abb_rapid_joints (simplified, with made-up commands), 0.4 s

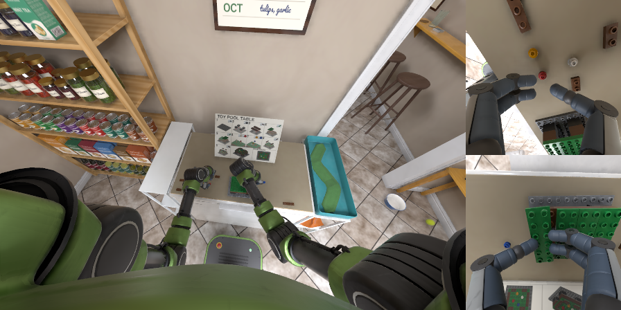R joints -33 9 82 -37 -108 -69, 459 -49 77, 1 0 -100, -11 99 0, 14, tips 0 -16 129, 12 15 131, -12 16 131. L joints 2 -10 98 21 -53 148, 458 202 48, 0 -1 -100, 92 -40 0, 19, tips 0 18 130, 12 -18 131, -12 -17 131. Torso joints 804. Base. Camera 103 11 946, 54 7 -84, 13 -99 0
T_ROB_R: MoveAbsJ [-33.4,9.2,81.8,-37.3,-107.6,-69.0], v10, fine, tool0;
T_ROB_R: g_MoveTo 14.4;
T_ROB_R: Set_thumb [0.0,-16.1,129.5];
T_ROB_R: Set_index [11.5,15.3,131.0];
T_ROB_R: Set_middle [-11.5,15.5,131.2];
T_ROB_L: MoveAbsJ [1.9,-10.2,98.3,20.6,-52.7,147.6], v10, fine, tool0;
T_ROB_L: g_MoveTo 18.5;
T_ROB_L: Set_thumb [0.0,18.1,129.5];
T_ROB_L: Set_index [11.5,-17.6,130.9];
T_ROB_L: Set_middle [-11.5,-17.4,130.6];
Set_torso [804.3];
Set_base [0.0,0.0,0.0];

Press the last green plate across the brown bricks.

T_ROB_R: MoveAbsJ [-33.6,11.8,76.4,-35.2,-108.9,-62.5], v60, fine, tool0;
T_ROB_R: g_MoveTo 0.0;
T_ROB_R: Set_thumb [0.0,-8.1,125.5];
T_ROB_R: Set_index [11.5,9.3,128.0];
T_ROB_R: Set_middle [-11.5,8.5,128.2];
T_ROB_L: MoveAbsJ [2.0,-9.8,95.8,20.5,-50.7,147.3], v40, fine, tool0;
T_ROB_L: g_MoveTo 18.1;
T_ROB_L: Set_thumb [0.0,18.2,130.1];
T_ROB_L: Set_index [11.5,-17.4,130.8];
T_ROB_L: Set_middle [-11.5,-17.9,131.0];
Set_base [-0.1,0.0,0.0];
